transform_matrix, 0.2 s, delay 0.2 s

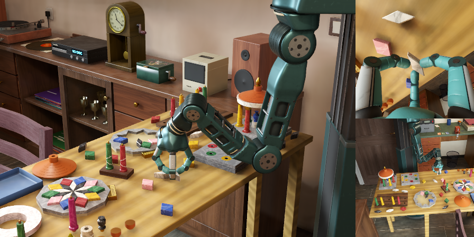R 406 22 893, 0 1 -100, -88 47 0, 22, tips 0 -19 136, 18 10 137, -16 9 137. Base. Camera 326 1380 1615, 4 -93 -37, -100 -5 0
matrix: -0.471 -0.882 0.004 0.406 -0.882 0.471 0.005 0.022 -0.006 -0.001 -1.000 0.893; gripper: 0.022; thumb: 0.000 -0.019 0.136; index: 0.018 0.010 0.137; middle: -0.016 0.009 0.137
base: 0.000 0.000 0.000

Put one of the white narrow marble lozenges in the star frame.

matrix: -0.555 -0.832 0.001 0.445 -0.832 0.555 -0.002 -0.070 0.001 -0.002 -1.000 0.898; gripper: 0.007; thumb: 0.000 -0.018 0.135; index: 0.014 0.008 0.135; middle: -0.013 0.007 0.134
